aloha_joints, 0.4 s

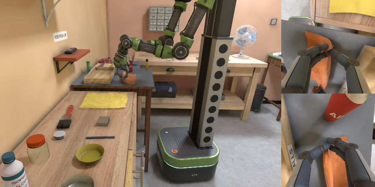R joints -20 16 85 158 84 19, 535 -117 887, -30 -24 -93, -95 13 27, 0, tips 0 -3 142, 12 4 144, -12 8 146. L joints -17 13 88 -7 -73 -166, 558 86 883, -18 1 -98, 98 -5 -18, 0, tips 0 6 143, 12 -7 145, -12 -6 145. Torso joints 699. Base. Camera 596 1343 1280, -12 -92 -38, -99 12 2
[-0.289, 0.233, 1.541, -0.119, -1.273, -2.902, 0.00, 0.000, 0.006, 0.143, 0.012, -0.007, 0.145, -0.012, -0.006, 0.145, -0.351, 0.271, 1.480, 2.750, 1.459, 0.336, 0.00, 0.000, -0.003, 0.142, 0.012, 0.004, 0.144, -0.012, 0.008, 0.146, 0.699, 0.000, 0.000, 0.000]

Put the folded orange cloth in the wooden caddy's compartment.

[-0.289, 0.266, 1.550, -0.117, -1.307, -2.912, 0.00, 0.000, -0.004, 0.138, 0.012, 0.003, 0.141, -0.012, 0.001, 0.142, -0.338, 0.296, 1.498, 2.750, 1.480, 0.317, 0.00, 0.000, 0.006, 0.138, 0.012, -0.002, 0.142, -0.012, -0.003, 0.142, 0.699, 0.000, 0.000, 0.000]
